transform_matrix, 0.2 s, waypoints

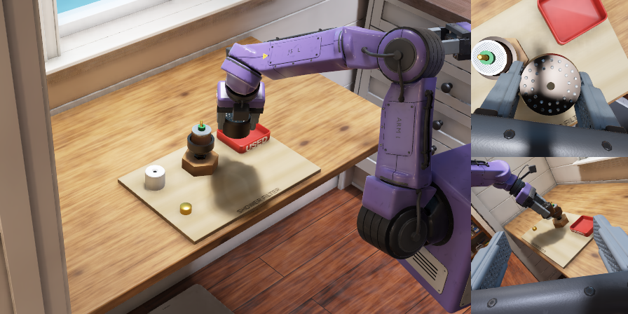R 446 -105 289, 35 93 -10, 89 -36 -26, 94. L 528 299 145, 38 -17 -91, -43 -90 -1, 58. Base. Camera -666 1014 1095, 69 -41 -60, -48 -88 5
right matrix: 0.282 0.894 0.349 0.446 0.000 -0.363 0.932 -0.105 0.960 -0.262 -0.102 0.289; gripper: 0.094
left matrix: 0.817 -0.434 0.378 0.528 -0.398 -0.901 -0.174 0.299 0.416 -0.008 -0.909 0.145; gripper: 0.058
base: 0.000 0.000 0.000

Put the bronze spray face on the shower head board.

right matrix: 0.282 0.894 0.349 0.447 0.002 -0.365 0.931 -0.104 0.960 -0.262 -0.104 0.289
left matrix: 0.819 -0.437 0.373 0.507 -0.399 -0.900 -0.178 0.272 0.414 -0.003 -0.910 0.081; gripper: 0.049
